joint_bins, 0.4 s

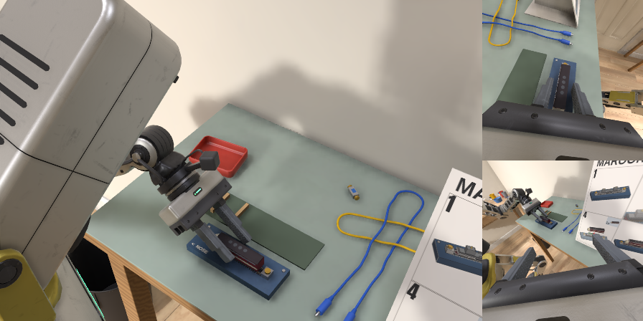R joints -9 48 50 127 -60 91 -34, 308 -289 199, 40 82 -41, 90 -44 0, 110. L joints 12 48 -18 132 -102 67 -26, 361 103 43, 25 -75 -61, -95 -32 0, 36. Torso joints 304. Base. Camera 71 -372 759, 40 61 -69, 82 -57 -3

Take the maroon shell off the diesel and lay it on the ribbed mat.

128 128 128 128 128 128 128 255 129 128 128 127 130 129 126 25 128 128 128 128
